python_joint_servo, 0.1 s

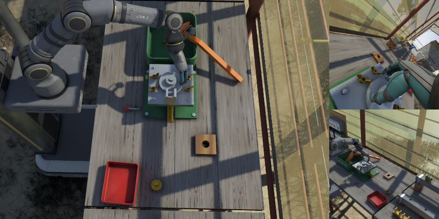R joints -22 40 -13 73 -33 69 100, 578 14 150, 0 -4 -100, 26 -96 4, 53, tips 13 5 105, 18 71 106, 4 70 106. Torso joints 523. Base. Camera 531 -585 1224, -1 39 -92, 100 2 0
arm.servo_j([-0.390, 0.705, -0.225, 1.276, -0.581, 1.212, 1.743])
arm.gripper.move(0.053)
arm.move_thumb(0.013, 0.005, 0.105)
arm.move_index(0.018, 0.071, 0.106)
arm.move_middle(0.004, 0.070, 0.106)
torso.move(0.523)
base.move(0.000, 0.000, 0.000)

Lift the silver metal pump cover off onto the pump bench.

arm.servo_j([-0.437, 0.599, -0.254, 1.453, -0.635, 1.174, 1.801])
arm.gripper.move(0.051)
arm.move_thumb(0.013, 0.006, 0.105)
arm.move_index(0.018, 0.072, 0.105)
arm.move_middle(0.004, 0.070, 0.105)
